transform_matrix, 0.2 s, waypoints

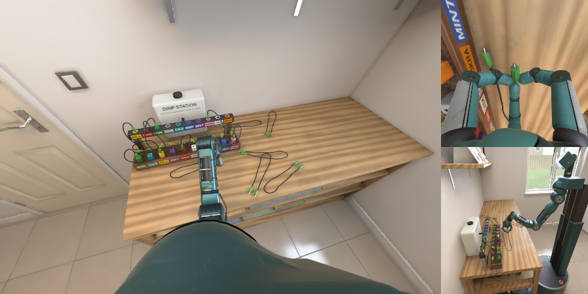R 545 -89 43, 0 -1 -100, -88 48 -1, 5, tips 0 -11 135, 14 8 136, -5 3 129. Base. Camera 105 -19 708, 62 -15 -77, -24 -97 0
matrix: -0.482 -0.876 0.004 0.545 -0.876 0.482 -0.005 -0.089 0.003 -0.006 -1.000 0.043; gripper: 0.005; thumb: 0.000 -0.011 0.135; index: 0.014 0.008 0.136; middle: -0.005 0.003 0.129
base: 0.000 0.000 0.000

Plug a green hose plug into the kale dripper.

matrix: -0.512 -0.858 0.030 0.515 -0.859 0.511 -0.040 -0.055 0.019 -0.046 -0.999 0.063; gripper: 0.000; thumb: 0.000 -0.001 0.127; index: -0.001 -0.001 0.123; middle: -0.003 0.001 0.128
